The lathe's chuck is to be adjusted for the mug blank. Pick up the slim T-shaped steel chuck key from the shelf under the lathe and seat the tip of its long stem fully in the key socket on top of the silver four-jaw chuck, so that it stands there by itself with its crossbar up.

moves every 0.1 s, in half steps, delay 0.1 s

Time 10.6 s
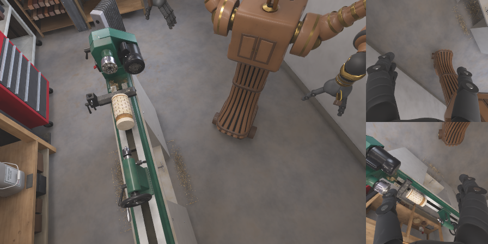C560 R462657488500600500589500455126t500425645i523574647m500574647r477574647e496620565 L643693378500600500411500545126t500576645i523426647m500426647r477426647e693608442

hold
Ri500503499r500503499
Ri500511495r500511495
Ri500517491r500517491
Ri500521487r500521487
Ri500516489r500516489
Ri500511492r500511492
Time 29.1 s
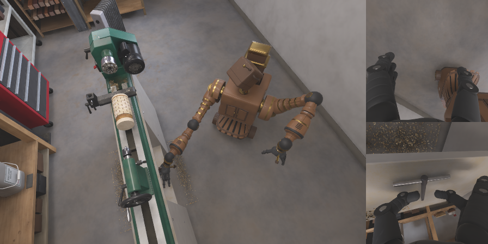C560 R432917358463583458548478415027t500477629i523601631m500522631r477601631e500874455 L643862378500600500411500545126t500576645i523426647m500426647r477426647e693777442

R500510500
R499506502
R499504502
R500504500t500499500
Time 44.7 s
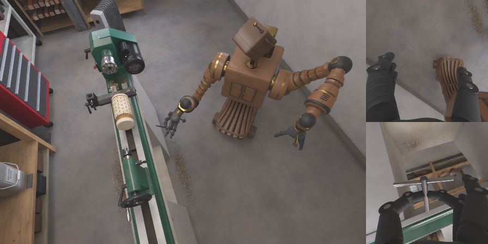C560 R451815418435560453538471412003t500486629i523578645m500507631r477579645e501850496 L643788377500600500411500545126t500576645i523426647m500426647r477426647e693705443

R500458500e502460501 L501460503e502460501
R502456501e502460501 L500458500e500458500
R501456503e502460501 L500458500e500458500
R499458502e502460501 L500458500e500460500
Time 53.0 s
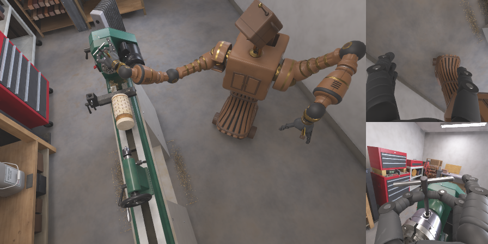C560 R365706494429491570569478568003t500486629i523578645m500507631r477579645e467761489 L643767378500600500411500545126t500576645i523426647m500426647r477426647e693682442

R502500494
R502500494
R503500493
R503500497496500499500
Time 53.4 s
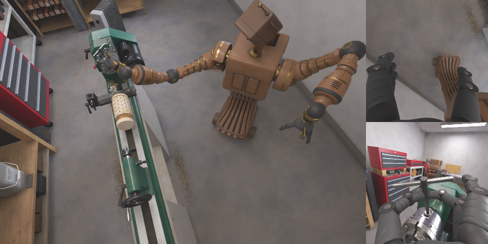C560 R365706493429491570570477568003t500486629i523578645m500507631r477579645e467761488 L643767378500600500411500545126t500576645i523426647m500426647r477426647e693682442

R501498503492500499500
R501498509485500499500
R499498513479500498500
R499498515477500498500
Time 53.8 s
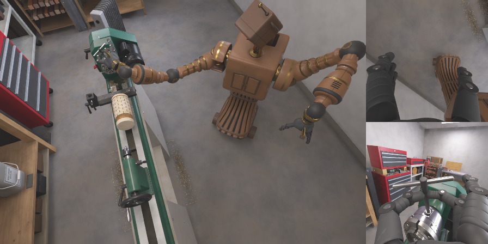C560 R365706494429496570569481569003t500486629i523578645m500507631r477579645e467758488 L643767378500600500411500545126t500576645i523426647m500426647r477426647e693682442

R499496515477500498500
R498498516477500498500
R498498516480500497500
R499500515484500498500
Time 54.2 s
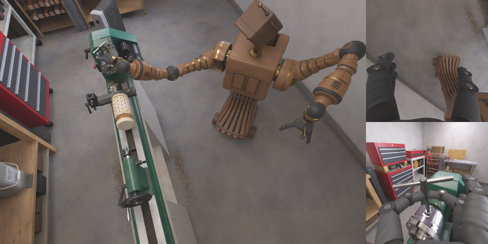C560 R364706497429509570569492572003t500486629i523578645m500507631r477579645e467752488 L643767378500600500411500545126t500576645i523426647m500426647r477426647e693682442

R499500513485498499500
hold
hold
hold
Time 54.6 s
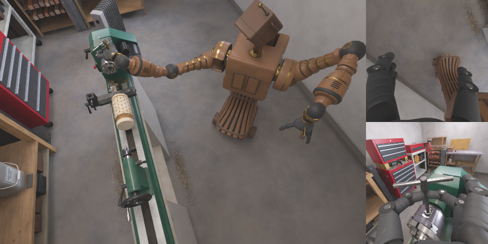C560 R364707499428517568569498573003t500486629i523578645m500507631r477579645e467750489 L643767378500600500411500545126t500576645i523426647m500426647r477426647e693682442

hold
hold
R501498503
hold
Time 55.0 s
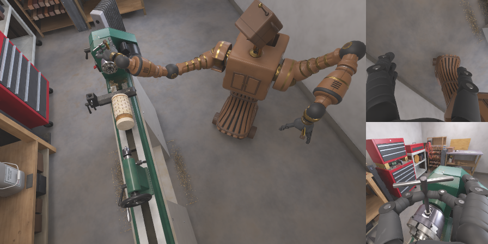C560 R364707499428517568569498573003t500486629i523578645m500507631r477579645e467750489 L643767378500600500411500545126t500576645i523426647m500426647r477426647e693682442

R501500503
hold
hold
R499502502
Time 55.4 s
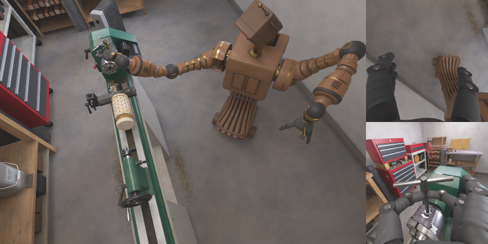C560 R364707500429517568569498573003t500486629i523578645m500507631r477579645e467750489 L643767378500600500411500545126t500576645i523426647m500426647r477426647e693682442

R501506503
R501508503
R499508502
R499508502
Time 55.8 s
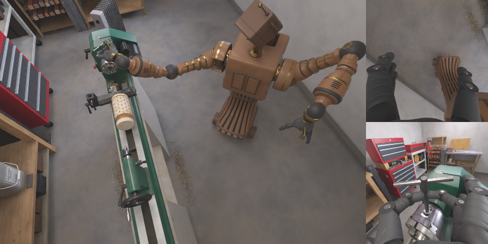C560 R364709500429517568569498573003t500486629i523578645m500507631r477579645e466752490 L643767378500600500411500545126t500576645i523426647m500426647r477426647e693682442

R502508501
R502506501
R500504500
hold
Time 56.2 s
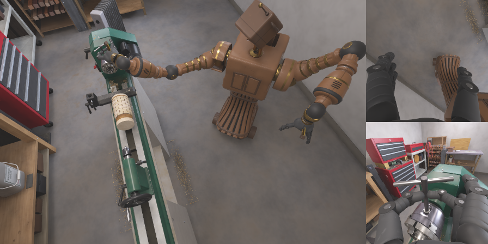C560 R364710500428517568569498573003t500486629i523578645m500507631r477579645e466753490 L643767378500600500411500545126t500576645i523426647m500426647r477426647e693682442

hold
R500502500
R500500500t500508496m500488492r500499500
Rt500503499m500495498r500499500
Rt500499500m500501500r500501500
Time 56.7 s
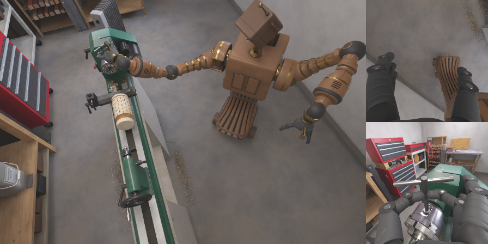C560 R364710500429517568569498573003t500486629i523578645m500507631r477578645e466753490 L643767378500600500411500545126t500576645i523426647m500426647r477426647e693682442

Rt500498500m500502500r500501500
Rt500497499m500503499
Rt500496499m500504499
Rt500489501i500512494m500513500r500511494
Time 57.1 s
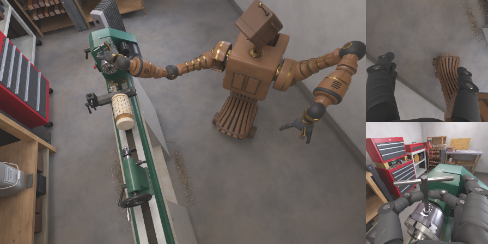C560 R364710500429517568569498573008t500484629i523578645m500509631r477579645e466753490 L643767378500600500411500545126t500576645i523426647m500426647r477426647e693682442

Rt500492501i500517491m500511500r500514492
Rt500496500i500519488r500514492
Ri500511492r500513491
Rt500501500i500507494r500510492
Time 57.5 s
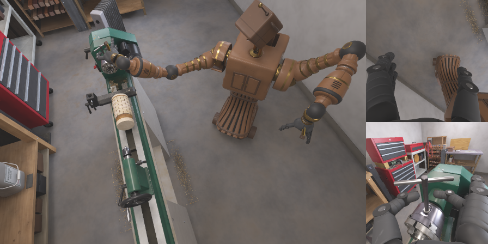C560 R364710500429517568569498573026t500476629i523594636m500520631r477591638e466753490 L643767378500600500411500545126t500576645i523426647m500426647r477426647e693682442

Ri500506494r500507494
Rt500497501m500503500r500504496
R506498496t500489501i500503498m500512501
R513496488t500489501r500502499
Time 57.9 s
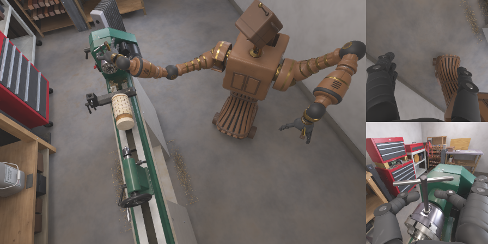C560 R364710500429517568569498573027t500477629i523598633m500522631r477601630e466753490 L643767378500600500411500545126t500576645i523426647m500426647r477426647e693682442

R524494477i500504496
R534494468
R544490457
R552488449
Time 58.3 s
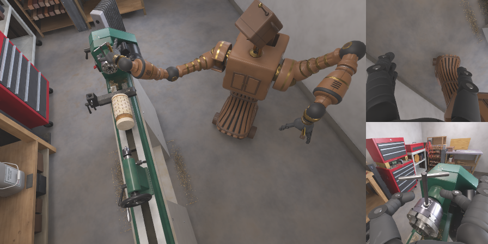C560 R369709495428517568568498573048t500467630i523601630m500533632r477603629e467755487 L643767378500600500411500545126t500576645i523426647m500426647r477426647e693682442

R557488447
R557488447500502500500
R545490455
R534492468
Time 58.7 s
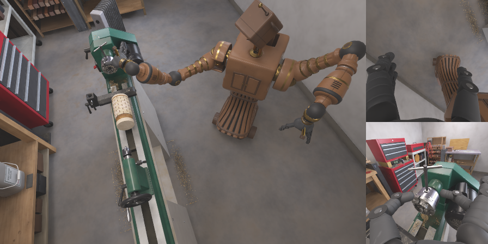C560 R382706483429517568569498573050t500466630i523602629m500533632r477603629e473758478 L643767378500600500411500545126t500576645i523426647m500426647r477426647e693682442

R519496484
hold
hold
hold
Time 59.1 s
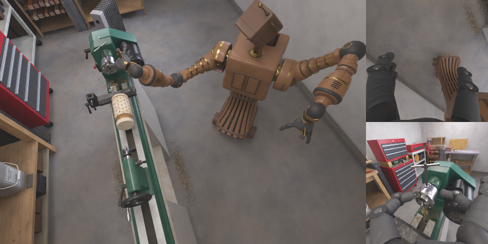C560 R386706479429517568569498572050t500466630i523602629m500533632r477603629e474758476 L643767378500600500411500545126t500576645i523426647m500426647r477426647e693682442

hold
hold
hold
hold
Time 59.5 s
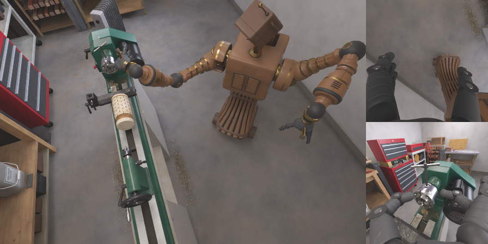C560 R386706479429517568569498572050t500466630i523602629m500533632r477603629e474758476 L643767378500600500411500545126t500576645i523426647m500426647r477426647e693682442

hold
hold
hold
hold
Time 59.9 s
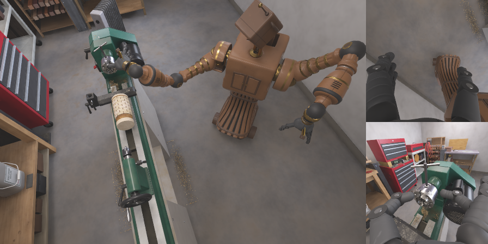C560 R386706479429517568569498572050t500466630i523602629m500533632r477603629e474758476 L643767378500600500411500545126t500576645i523426647m500426647r477426647e693682442

done
